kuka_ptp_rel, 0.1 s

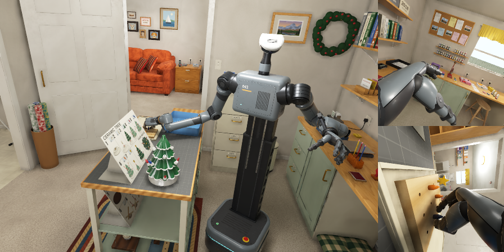R joints -19 18 34 81 -40 -41 29, 233 -759 45, -39 -61 -69, 71 -67 20, 8, tips 17 30 124, 25 64 125, 6 44 75, -13 40 67. L joints -52 17 45 140 -112 29 -136, 369 419 339, 82 -33 -46, -47 -86 -22, 96, tips 17 13 122, 29 -106 123, 6 -107 125, -18 -107 121. Torso joints 797. Base. Camera 1453 450 836, -75 -51 -41, -58 81 5

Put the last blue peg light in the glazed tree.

R: PTP_REL {A1 0.03, A2 0.03, A3 0.00, A4 -0.07, A5 0.00, A6 0.01, A7 0.01}
R: GRIP(1.9)
R: SET_thumb({thumb_x 0.0, thumb_y 1.3, thumb_z 0.0})
R: SET_index({index_x -0.1, index_y -1.3, index_z 0.0})
L: PTP_REL {A1 0.04, A2 -0.01, A3 0.00, A4 0.04, A5 -0.11, A6 0.06, A7 0.08}
